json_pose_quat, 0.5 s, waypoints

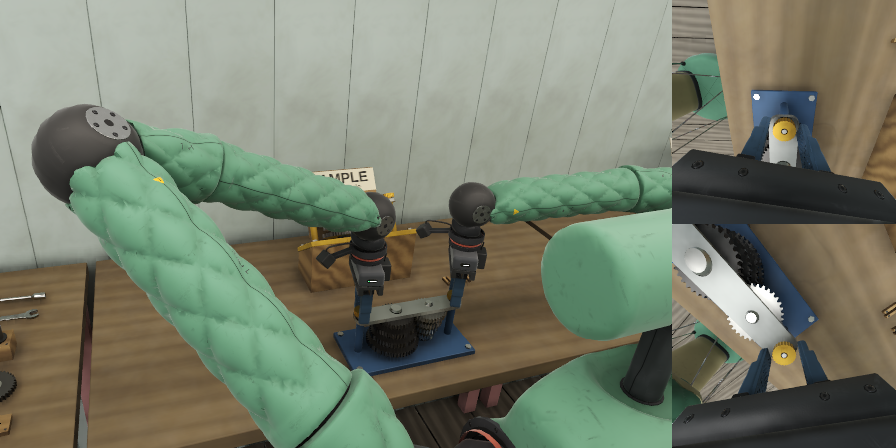R 560 -100 113, 0 0 -100, 89 -46 0, 38. L 560 110 114, 0 0 -100, 98 -20 0, 38. Base. Camera -244 484 768, 83 -32 -47, -33 -94 6
{"right": {"position": [0.560, -0.100, 0.113], "rotation": [0.001, -0.854, -0.521, 0.000], "gripper": 0.038}, "left": {"position": [0.560, 0.110, 0.114], "rotation": [0.001, 0.774, 0.633, 0.002], "gripper": 0.038}, "base": [0.000, 0.000, 0.000]}

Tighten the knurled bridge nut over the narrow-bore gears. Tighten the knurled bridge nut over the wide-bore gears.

{"right": {"rotation": [0.001, -0.879, -0.478, 0.000], "gripper": 0.000}, "left": {"rotation": [0.001, 0.803, 0.596, 0.001], "gripper": 0.000}}
